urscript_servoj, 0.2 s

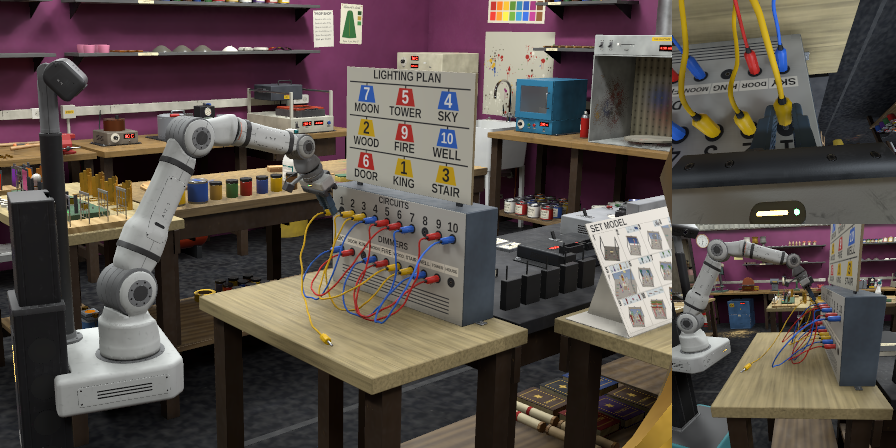R joints -21 24 81 -4 45 9, 697 228 1083, 48 13 -87, -25 97 0, 17. Torso joints 416. Base. Camera -300 -2013 1587, 40 89 -22, 91 -41 0
servoj([-0.3623, 0.4217, 1.4094, -0.0765, 0.7917, 0.1533])
rq_move(217)
set_torso([0.416])
set_base([0.000, 0.000, 0.0000])

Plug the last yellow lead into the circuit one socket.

servoj([-0.3593, 0.4713, 1.3401, -0.0736, 0.8008, 0.1483])
rq_move(254)
